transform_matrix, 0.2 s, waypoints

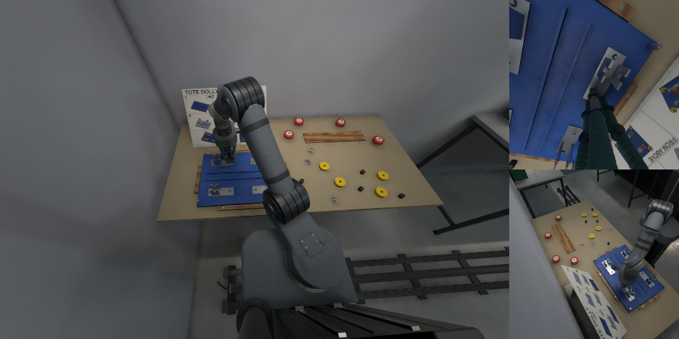R 553 255 39, 0 -1 -100, 37 93 -1, 17. Base. Camera 12 164 734, 56 -4 -83, -6 -100 0
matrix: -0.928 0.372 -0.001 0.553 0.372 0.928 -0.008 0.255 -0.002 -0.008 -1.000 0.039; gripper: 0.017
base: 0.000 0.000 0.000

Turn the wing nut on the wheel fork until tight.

matrix: -0.699 0.715 -0.003 0.553 0.715 0.699 -0.003 0.255 0.000 -0.004 -1.000 0.040; gripper: 0.001
